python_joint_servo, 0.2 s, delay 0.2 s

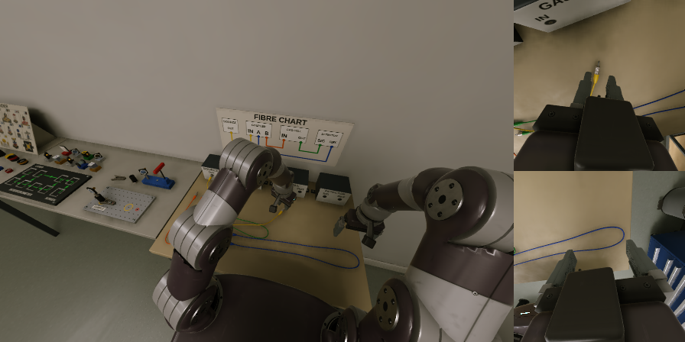R joints 10 10 14 121 0 35 -11, 363 -244 1013, 0 0 -100, 0 -100 0, 94. L joints -23 32 15 98 2 23 -7, 480 4 950, 19 -10 -98, -47 -88 0, 30. Torso joints 728. Base. Camera 21 18 1607, 69 17 -71, 24 -97 0
right.servo_j([0.182, 0.167, 0.252, 2.111, 0.004, 0.614, -0.186])
right.gripper.move(0.094)
left.servo_j([-0.407, 0.554, 0.266, 1.705, 0.042, 0.396, -0.123])
left.gripper.move(0.030)
torso.move(0.728)
base.move(0.000, 0.000, 0.000)

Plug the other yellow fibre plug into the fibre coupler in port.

left.servo_j([-0.404, 0.565, 0.277, 1.707, 0.046, 0.373, -0.129])
